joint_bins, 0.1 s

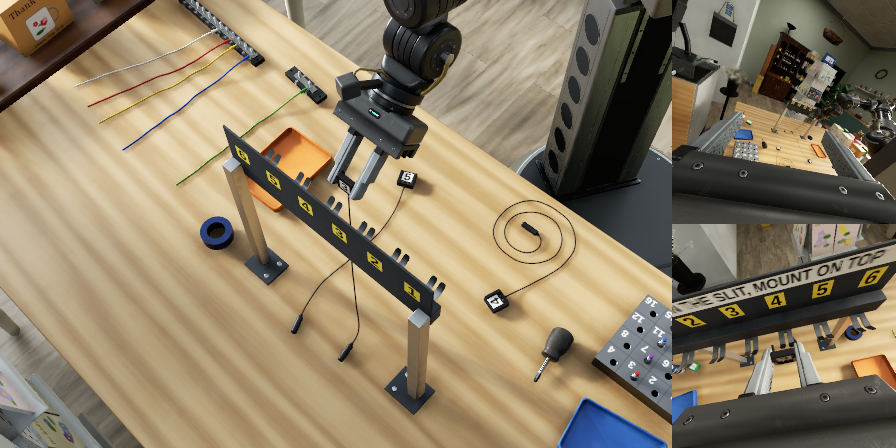R joints 39 117 -50 135 -66 -34 -7, 295 -676 294, 38 -58 -72, -84 -54 0, 29. L joints 66 54 -41 140 -34 -2 -64, 422 84 487, 27 -96 -7, -93 -28 24, 110. Torso joints 780. Camera 860 -754 1158, -51 5 -86, 22 97 -7

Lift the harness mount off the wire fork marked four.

103 125 154 130 120 128 144 1 128 128 128 128 128 128 128 255 128
